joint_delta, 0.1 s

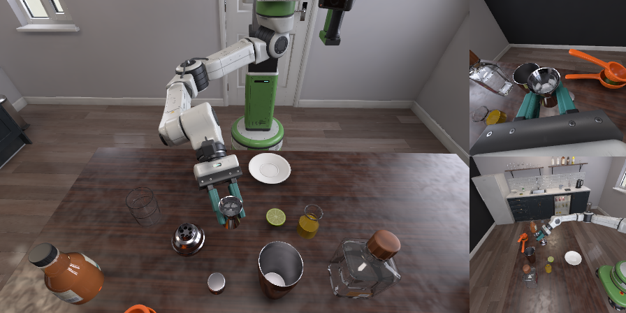R joints 57 82 -81 68 -82 37 -22, 1059 -132 1116, 80 33 -50, 39 -92 0, 33. Torso joints 429. Camera 1322 -110 1549, -71 -3 -70, -4 100 -1

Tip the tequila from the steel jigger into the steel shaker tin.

R481502500477500497500467
